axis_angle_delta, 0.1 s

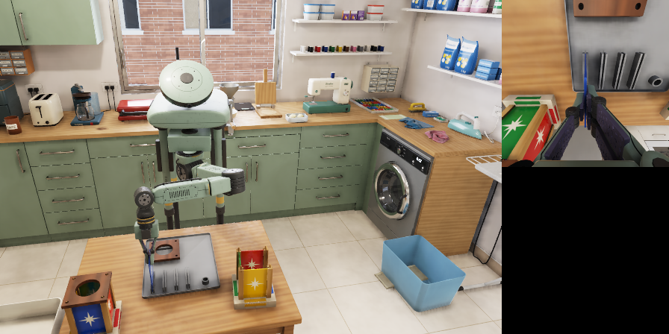R 708 -138 883, 24 3 -97, -11 99 0, 2. Base. Camera 1821 122 1803, -90 10 -43, 10 99 2

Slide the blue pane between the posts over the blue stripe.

position: 0.0 0.0 1.9; rotation: -0.57 0.72 -0.40 0.2; gripper: 0.0
base: 0.0 0.0 0.0
